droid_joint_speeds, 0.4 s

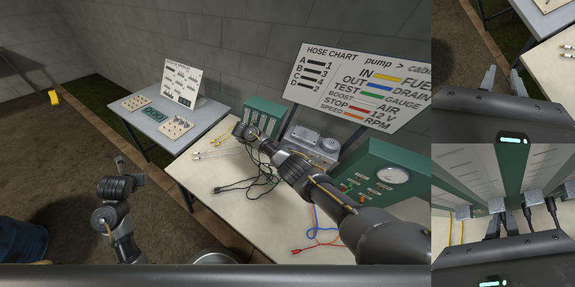R joints 52 6 -50 50 -17 -75 92, 741 -198 74, 47 -37 -80, -61 -79 0, 13. L joints -1 -10 26 134 -31 -90 11, 452 343 140, 61 18 -77, 18 -98 -8, 31. Torso joints 874. Base. Head 0 48. Camera 130 -1 718, 67 0 -74, 0 -100 0

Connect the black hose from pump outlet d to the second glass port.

[-0.01, 0.01, 0.07, 0.08, -0.04, -0.06, -0.01, 0.77, 0.00, 0.01, -0.01, 0.00, -0.01, 0.00, 0.02, 0.72, 0.000, 0.000, 0.000, 0.000, 0.00, 0.00]
